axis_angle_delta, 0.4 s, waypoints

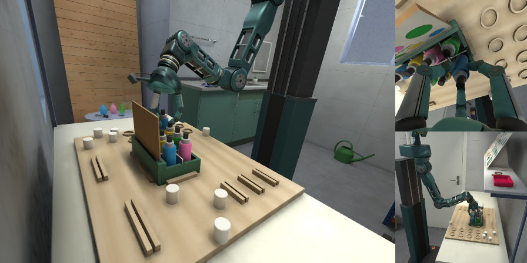R 482 175 977, 5 3 -100, -60 -80 -5, 28, tips 0 -22 152, 19 11 152, -20 11 152. Base. Camera 536 728 1158, -27 -89 -35, -96 27 8

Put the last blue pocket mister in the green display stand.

position: 0.0 0.0 -2.5; rotation: 0.10 -1.00 0.01 0.1; gripper: 1.3; thumb: 0.0 1.4 -0.6; index: -1.7 -1.0 -0.9; middle: 1.9 -1.1 -1.0
